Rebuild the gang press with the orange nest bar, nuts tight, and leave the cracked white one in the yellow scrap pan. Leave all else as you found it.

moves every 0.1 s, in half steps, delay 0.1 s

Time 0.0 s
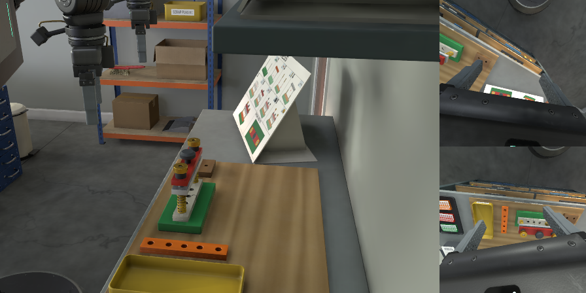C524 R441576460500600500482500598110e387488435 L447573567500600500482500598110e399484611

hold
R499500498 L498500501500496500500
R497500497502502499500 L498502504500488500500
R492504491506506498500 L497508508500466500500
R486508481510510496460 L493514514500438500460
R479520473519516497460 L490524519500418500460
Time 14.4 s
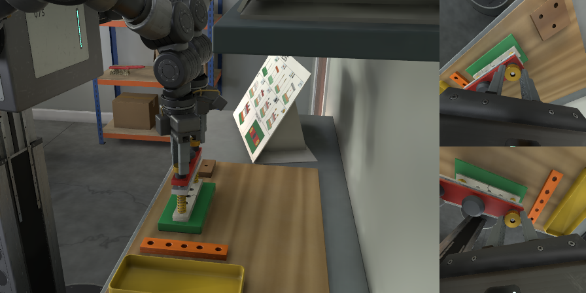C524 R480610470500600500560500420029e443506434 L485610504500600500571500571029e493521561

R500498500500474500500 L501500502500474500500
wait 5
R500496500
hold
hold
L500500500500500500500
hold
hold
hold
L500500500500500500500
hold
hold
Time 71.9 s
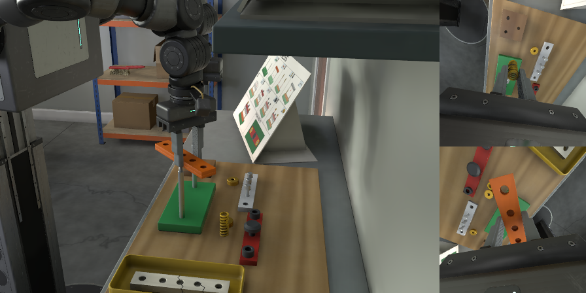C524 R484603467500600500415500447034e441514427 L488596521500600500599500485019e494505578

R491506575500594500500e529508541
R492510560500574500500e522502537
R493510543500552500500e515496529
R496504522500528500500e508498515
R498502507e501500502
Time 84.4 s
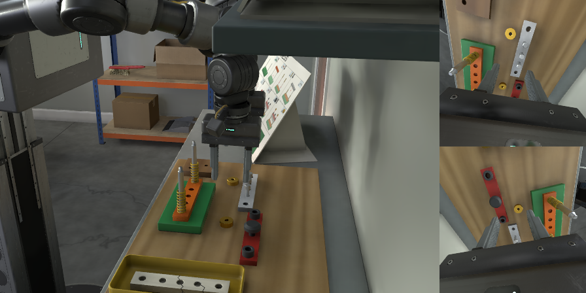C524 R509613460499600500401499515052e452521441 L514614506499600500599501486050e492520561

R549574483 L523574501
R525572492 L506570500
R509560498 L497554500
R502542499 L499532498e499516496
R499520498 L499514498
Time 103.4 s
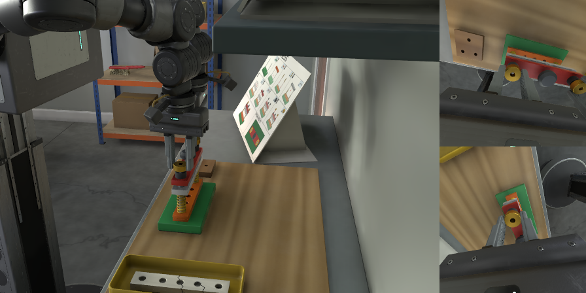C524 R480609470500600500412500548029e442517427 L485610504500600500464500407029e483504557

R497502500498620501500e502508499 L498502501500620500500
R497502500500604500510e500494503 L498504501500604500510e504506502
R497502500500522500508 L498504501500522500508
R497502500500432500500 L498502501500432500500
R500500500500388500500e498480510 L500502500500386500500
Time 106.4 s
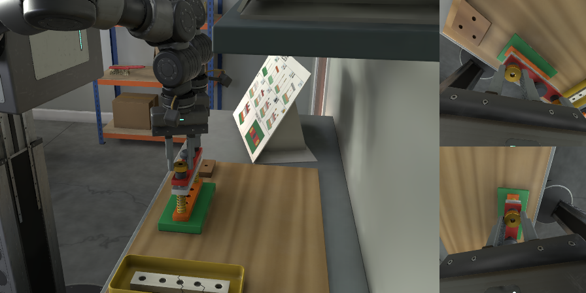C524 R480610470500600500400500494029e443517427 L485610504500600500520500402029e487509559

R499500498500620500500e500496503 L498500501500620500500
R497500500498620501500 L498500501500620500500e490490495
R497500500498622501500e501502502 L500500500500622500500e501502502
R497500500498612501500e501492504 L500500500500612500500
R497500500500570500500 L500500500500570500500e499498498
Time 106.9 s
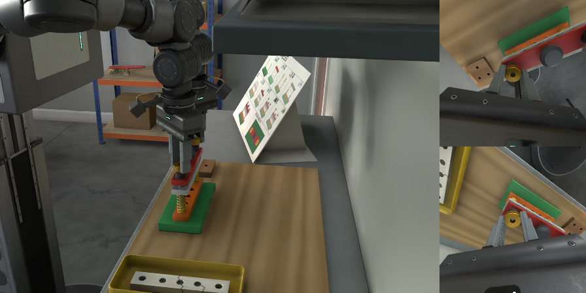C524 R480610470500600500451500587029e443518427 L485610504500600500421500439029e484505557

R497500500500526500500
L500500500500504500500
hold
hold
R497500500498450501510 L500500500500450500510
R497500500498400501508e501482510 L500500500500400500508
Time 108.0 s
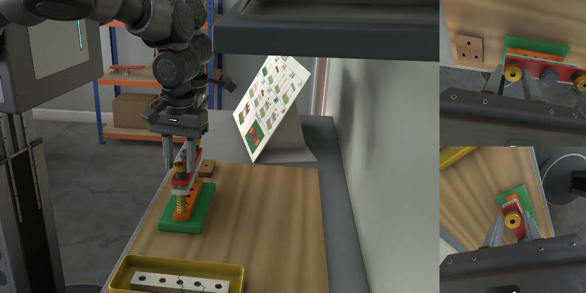C524 R480610470500600500401500511037e442512430 L485610504500600500502500400037e489513560

R500500500500380500500e499478514 L500500500502380499500
R500500500500378500500 L500500500500378500500
R500500500500378500500 L498500501500378500500e511524506
R500498500500378500500 L498500501500378500500
R500498500500378500500e500496503 L500500500500380500500e501504502
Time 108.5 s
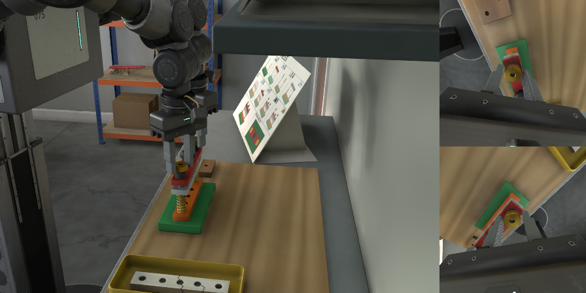C524 R480610470500600500437500422037e442508433 L485610504500600500585500448037e492518561

R500500500500378500500 L500500500500378500500e500498500
R500500500500382500500e500504497 L499500498500380500500e499494498
R500500500500378500500 L499500498500378500500
R500500500500396500488 L500500500500396500488
R500500500500478500500 L501500502500478500500e501500502
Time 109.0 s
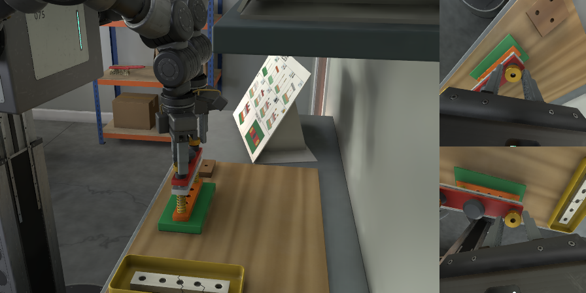C524 R480610470500600500542500409037e442507433 L485610504500600500584500554037e492520561

R500500503500568500500 L501500502500568500500
R498500501502612499500 L500498500500612500500
R500500500502622499500 L500498500500622500500e489472496
R500500500500622500495 L500498500500622500495
R500500500500620500500e501516492 L498498501500620500500
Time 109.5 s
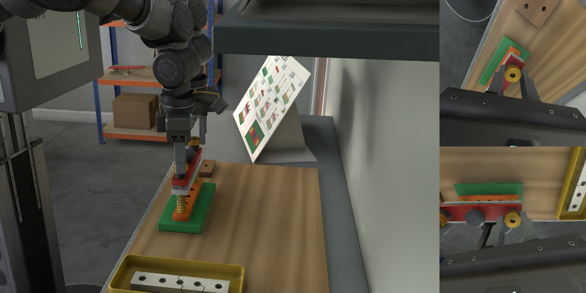C524 R480610470500600500484500401029e442511430 L485610504500600500600500498029e490515561

R500500500500620500500 L498498501500620500500e483468493
R500500500500620500500 L498498501500620500500
R500500500500622500500 L498498501500622500500
R499500498500620500500 L498498501500620500500e482474489
R499500498500620500500 L498498501500620500500
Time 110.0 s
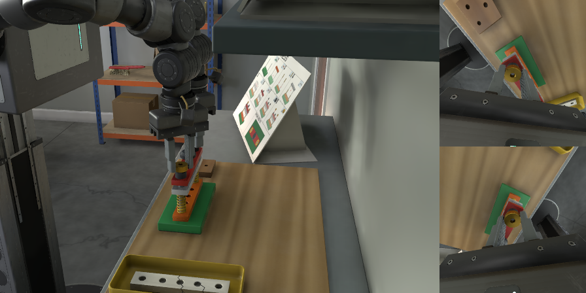C524 R480610470500600500404500471029e443516428 L485610504500600500541500409029e486508558

R499500498500622500500e500514494 L498498501500622500500
R499500498500620500500e500502500 L498498501500620500500e489486494
R499500498500622500500e500494503 L498498501500622500500e495492497
R497500500500618500500 L498498501500618500500e499498498
R497500500500602500510 L498498501500602500510e500500500
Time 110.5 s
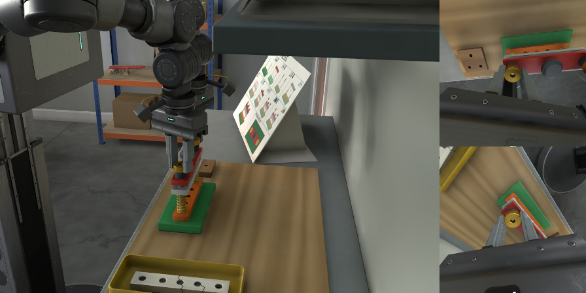C524 R480610470500600500433500574029e443518427 L485611504500600500436500423029e484505557

R497500500500522500508 L498498501500522500508
R497500500500432500500 L498498501500432500500
R498500501500388500500e499482508 L500500500500388500500
R501500502500380500500 L500500500500380500500
R501500502500378500500 L500500500500378500500
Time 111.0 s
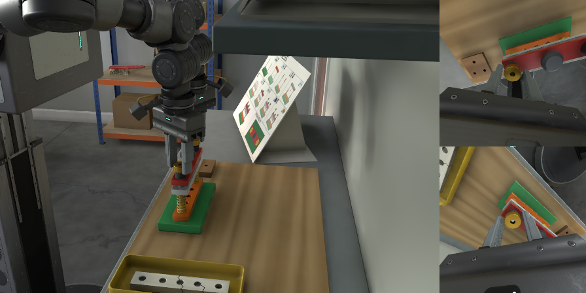C524 R480610470500600500423500563037e443517427 L485610504500600500448500415037e486508558

R500500500500378500500e499478511 L500500500500380500500
R500500500500378500500 L500500500502378499500
R500498500500380500500 L500500500502378499500e511524504
R498498501500382500500 L499500498500382500500
R500498500500380500500 L499500498500380500500
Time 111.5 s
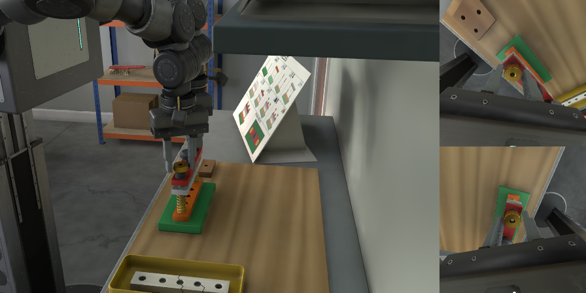C524 R480610470500600500415500448037e442511431 L485610504500600500563500423037e491517561

R500500500500378500500e499478514 L498502501500378500500e505516503
R500500500500378500500 L501500502500378500500e500502500
R498498501500380500500 L500500500500380500500e501504502
R498498501500380500500e499498498 L498498501500380500500e500500500
R500500500500378500500 L500500500500380500500
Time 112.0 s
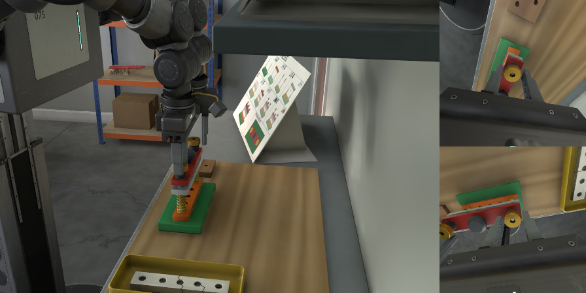C524 R480610470500600500499500400037e442507434 L485610504500600500599500513037e492520561

R502502499500388500500 L500500500500388500500e505514503
R502500499500430500500e499500498 L500502500500428500500
R500498500500474500500
hold
L498498501500500500500
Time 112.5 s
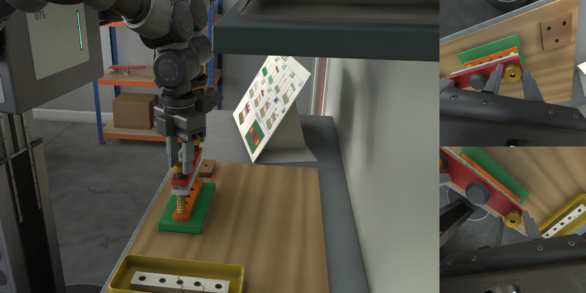C524 R480610470500600500569500427037e442507433 L485611504500600500562500578037e493522562

hold
L500500500
R498500501500508500488 L500500500500510500488
R498500501500550500500 L500500500500550500500
R500500500500594500500 L500500500500594500500
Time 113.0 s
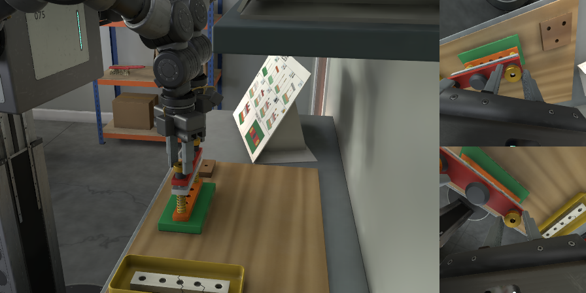C524 R480610470500600500563500423036e442508433 L485610504500600500568500573037e493521562

R498500501500614500500e501518489 L499500498500616500500e490472495
R500500500500620500500 L500500500500620500500
R500500500500622500495 L500500500500620500500
R500500500500620500500e499516490 L499500498500620500495e485472489
R500500500500620500500 L499500498500620500500
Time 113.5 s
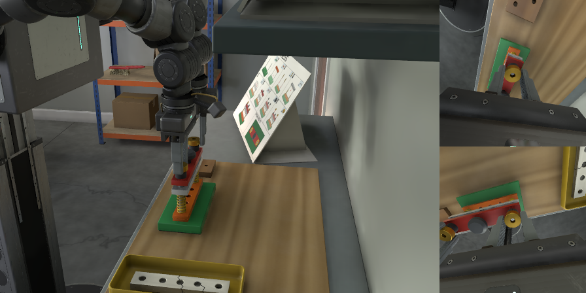C524 R480610470500600500473500404029e443513430 L485611504500600500599500487029e491516561

R500500500500620500500 L499500498500622500500
R500500500500620500500 L497500500500620500500e484474490
R500500500500622500500 L497500500500622500500
R499500498500622500500e500514494 L497500500500622500500
R499500498500620500500e500506497 L497500500500620500500
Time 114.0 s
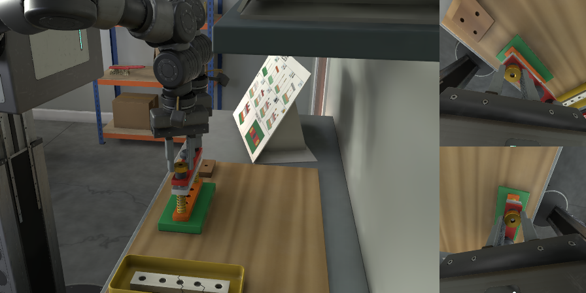C524 R480610470500600500400500493029e443518427 L486611504500600500520500402029e485507558

R499500498500622500500e500494503 L497500500500622500500e489486494
R499500498500622500500 L498500501500622500500e496494498
R499500498498620501500 L498500501500620500500e499500498
R497500500498606501510e501494504 L498500501500606500510e501500502
R497500500500520500508 L498500501500520500508
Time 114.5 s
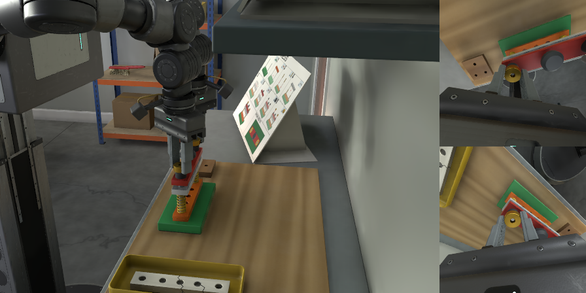C524 R480610470500600500442500581029e443519427 L486611504500600500427500432029e484505557

R497500500500432500500e498478510 L498500501500430500500
R500500500500386500500 L500500500500386500500
R501498502500380500500 L500500500500380500500
R500500500500380500500e499478511 L500500500500380500500
R500500500500380500500 L500500500500380500500
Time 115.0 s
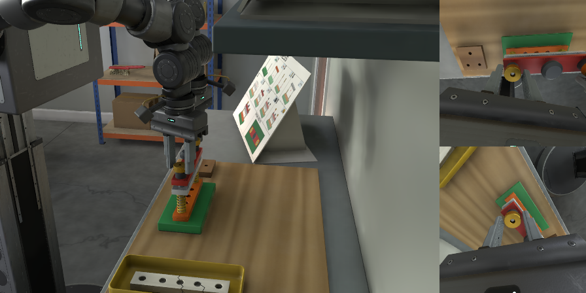C524 R480610470500600500406500534037e442513430 L485611504500600500479500402037e488512560

R498500501500378500500 L500498500500380500500
R500498500500380500500e499480511 L500500500500382500500e510522505
R500498500500380500500 L500500500500380500500
R500500500500380500500e498478513 L500500500500380500500
R500500500502380499500 L498500501501380502500e506516500
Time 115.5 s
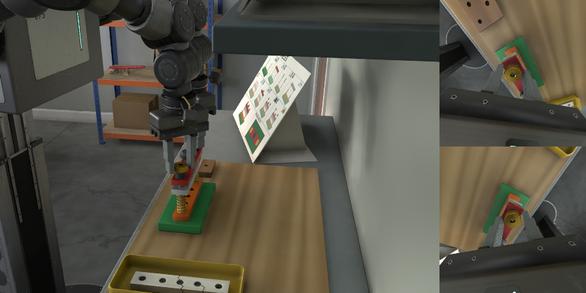C524 R480610470499600500422499438037e442509432 L485610504500600499572500431037e491517561

R500500500502380499500e499498498 L498500501501380502500e500504497
R499498498500378500500 L499500498500378500500e500500500
R499500498500380500500e500506497 L499500498500380500500e500500500
R500500500500382500500 L500500500500380500500
R500500500500396500487e500504497 L501500502500394500488
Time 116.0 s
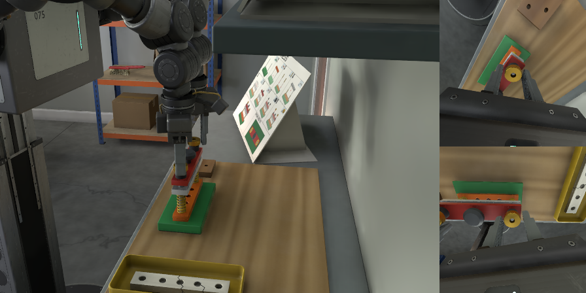C524 R480610470500600500522500402037e442507433 L485611504500600500594500534037e492519561

R501500502500480500500 L501500502500480500500
R500500503500568500500 L500500500500570500500e493478498
R500500500500614500500 L497500500500614500500
R500500500500622500500 L498500501500620500500
R500500500500620500500 L498500501500620500495
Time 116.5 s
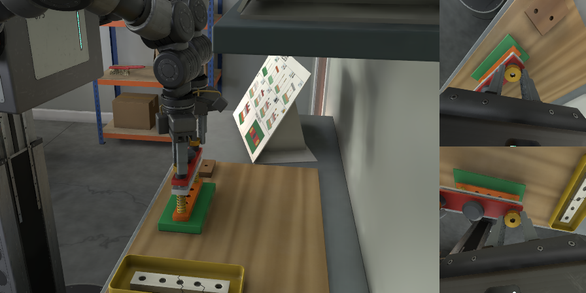C524 R480610470499600500518500402029e442510432 L485611504500600500595500530029e492518561

R500500500499620498500e501518489 L498500501502620499500e484470490
R500500500499620498500 L498500501502620499500
R500500500500620500500 L498500501500622500500
R500500500500620500500e501516492 L498500501500620500500e482472492
R500500500500622500500 L498500501500620500500
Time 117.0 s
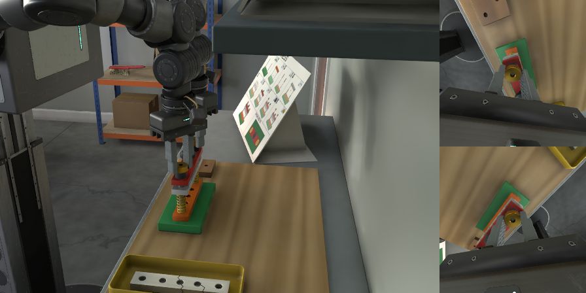C524 R480610470500600500413500451029e443517428 L485611504500600500560500420029e487510559

R499500498500620500500 L498500501500618500500
R499500498500620500500e502502499 L498500501500620500500e479472489
R499500498500620500500e500490503 L498500501500622500500e488482492
R499500498500622500500 L498500501499622498500
R499500498498620501500e500502500 L498500501500620500500e500500500
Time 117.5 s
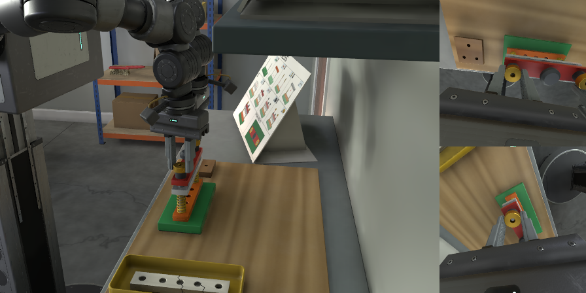C524 R480610470500600500418500558029e443519427 L485611504500600500454500411029e483505557

R497500500498612501500e500492506 L498500501500612500500e504506502
R497500500498572501500 L500500500500572500500
R497500500500526500500 L500500500500526500500
hold
hold
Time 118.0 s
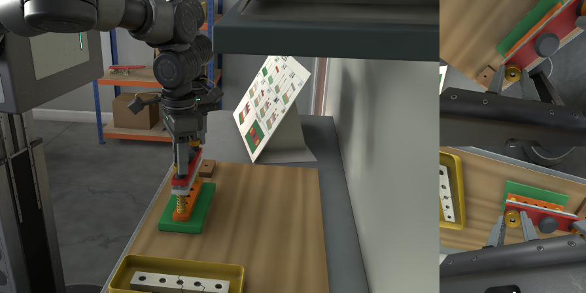C524 R481610470500600500470500595029e443518427 L485611504500600500410500457029e484505557

R497500500498450501510 L500500500500450500510
R497500500498400501508e501482510 L500500500500400500508
R497500500500380500500 L500500500500382500500
R498500501500376500500e498478510 L497500500500380500500
R500500500500378500500 L497500500500378500500
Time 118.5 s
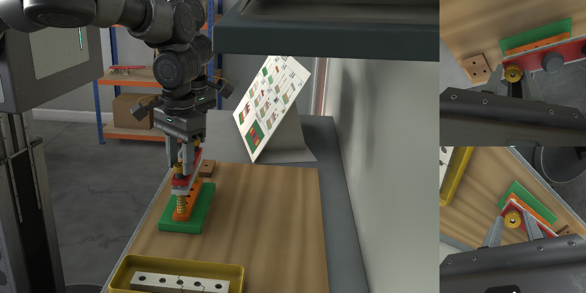C524 R480610470500600500416500555037e442515429 L485611504500600500457500410037e488510559

R500500500500378500500e500476516 L500500500500378500500
R500500500500378500500 L500500500500378500500
R500498500500378500500 L500500500500378500500e511524504
R500498500500378500500 L498500501500378500500
R500500500500380500500 L500498500500380500500
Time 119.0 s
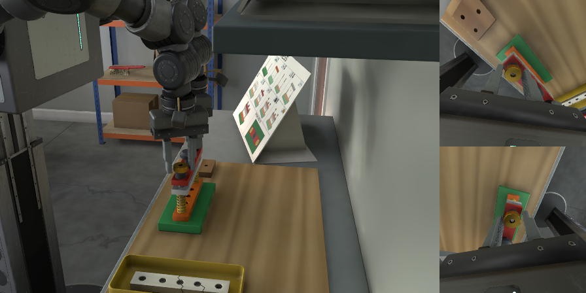C524 R480610470500600500410500457037e442510431 L485611504500600500555500417037e491517561

R500500500500382500500 L500500500500382500500e503510500
R500500500500378500500e498496501 L500500500500378500500e499502498
R498500501500378500500 L500500500500378500500e499500498
R498500501500378500500e499500498 L499500498500380500500e500502500
R500498500500380500500 L500500500500380500500
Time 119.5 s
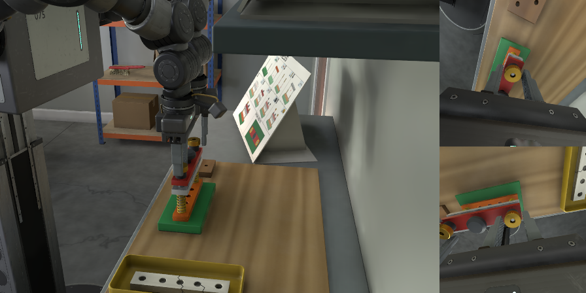C524 R480610470500600500511500401037e442508434 L485611504500600500597500525037e492520561

R500500500500398500488 L498500501500396500488
R500500500500480500500 L501500502501478502500e500500500
R500500500500568500500 L500500500500568500500
R500500500500612500500 L499500498500614500500
R498500501502622499500 L498500501500622500500e490474495
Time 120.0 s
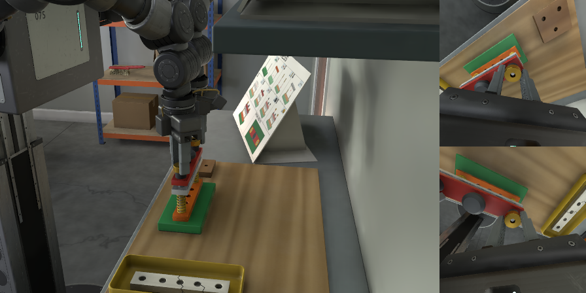C524 R480610470500600500529500404029e442509432 L485611504500600500591500542030e492519561

R500500500502622499500 L498500501500622500500
R500500500500622500495 L498500501500622500495e485470492
R500500500500622500500 L498500501500622500500
R500500500500620500500e501516492 L498500501500622500500
R500500500500620500500 L498500501500622500500
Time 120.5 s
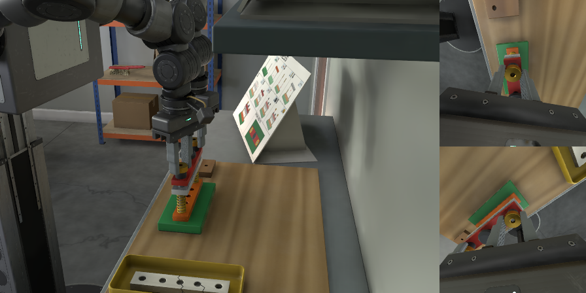C524 R480611470500600500434500425029e442514429 L485611504500600500584500445029e489513560

R500500500500622500500 L498500501500620500500e482472489
R500500500500622500500 L500500500500622500500
R499500498500622500500 L500500500499622498500
R499500498500622500500e500500500 L500500500499622498500
R497500500500620500500e498490504 L500500500499620498500e490488495
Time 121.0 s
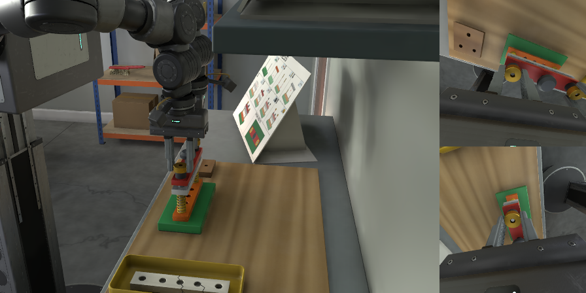C524 R480611470500600500407500537029e443519427 L485611504500600500476500403029e484505557

R497500500500622500500 L500500500500622500500e501502502
R498500501500604500510 L500500500500604500510
R498500501500520500508 L500500500500520500508
R497500500500432500500 L500500500500432500500
R498500501500388500500e498480507 L500500500500388500500
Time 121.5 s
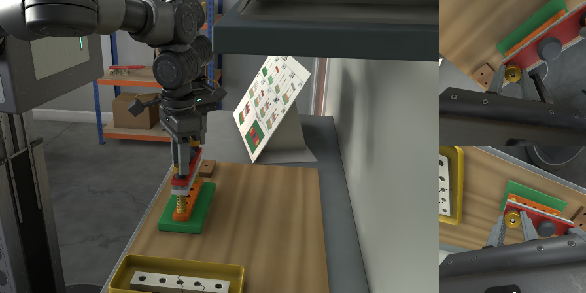C524 R480611470500600500454500589030e443520427 L485611504500600500418500442030e484505557

R501500502500378500500 L500500500500378500500
R500498500500378500500 L498500501500378500500
R500498500500378500500e499478511 L500500500502378499500
R500500500500380500500 L500500500502380499500
R500500500500380500500 L500500500500380500500e511522506
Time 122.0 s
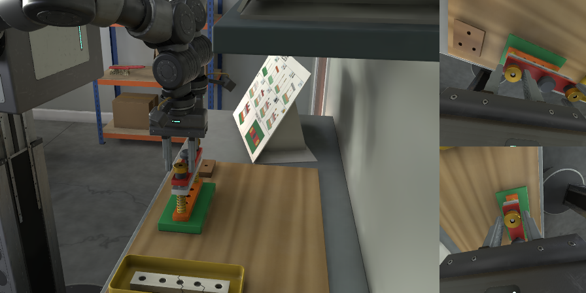C524 R480611470500600500401500490037e443514429 L485611504500600500524500403037e490515560

R500500500500378500500 L500500500500378500500
R498500501500378500500e499478514 L500500500500380500500
R500498500500378500500 L498500501500378500500
R500498500500380500500 L498500501500380500500e504508502
R500500500500382500500 L500500500500380500500e500500500
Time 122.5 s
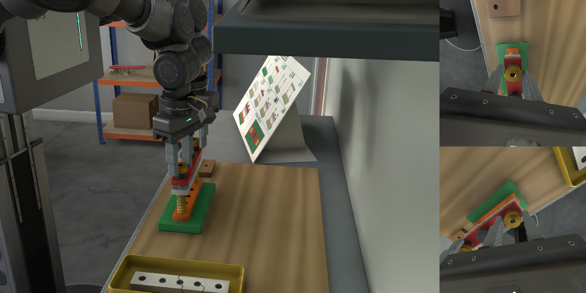C524 R480611470500600500457500410037e442510432 L485611504500600500595500469037e492520561

R500500500500378500500e498496501 L500498500500378500500e497494497
R499500498502380499500 L500500500500380500500e500502500
R500500500502388499500e499498498 L500500500500388500500
R500500500500430500500 L500500500500430500500
R501498502500474500500 L500500500500474500500
